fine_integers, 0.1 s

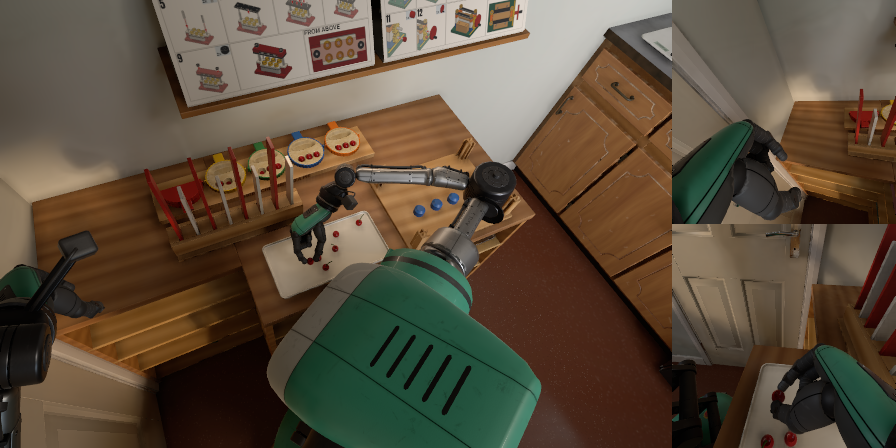R 334 -224 72, -39 41 -82, 73 68 -1, 4, tips 15 34 124, 16 61 125, 6 44 66, -10 41 58, -21 41 53. L 498 127 402, 0 -29 -96, -100 0 0, 23, tips 14 -20 124, 15 -73 125, 6 -43 74, -10 -40 66, -22 -39 59. Base. Camera 151 129 923, 18 -48 -86, -87 -49 9
33407,-22368,7233,-10217,-23539,-3127,397,1491,3365,12419,1573,6131,12516,606,4393,6593,-985,4067,5837,-2146,4080,5255,49822,12681,40179,20646,-20618,3071,2270,1447,-2047,12425,1481,-7298,12526,650,-4336,7368,-971,-4038,6576,-2158,-3924,5923,0,0,0

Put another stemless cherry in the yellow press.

34647,-27750,8268,-11083,-23107,-3485,0,1592,3988,12264,1646,5539,12359,601,4386,6500,-991,4117,5788,-2102,4061,5265,49869,12664,40219,20649,-20624,3072,2279,1456,-2026,12427,1478,-7302,12521,646,-4347,7390,-975,-3995,6528,-2140,-3933,5918,3,-9,1
